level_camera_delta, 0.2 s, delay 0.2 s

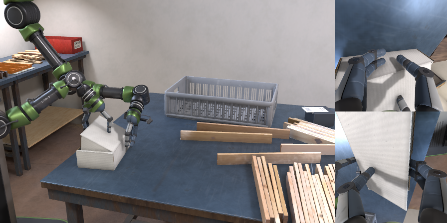R -302 600 1427, 10 99 -2, -98 10 19, 71, tips 0 -45 145, 12 43 147, -12 43 147. L -177 659 1414, -20 90 -39, -11 -42 -90, 23, tips 0 21 145, 12 -20 147, -12 -20 146. Base. Camera 717, 0 34 94, 100 1 0

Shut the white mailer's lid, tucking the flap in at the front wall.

R493514501500500499487t500502500i500496500m500495500 L499500500500500500501t500500500i500500500m500498501 B500500500
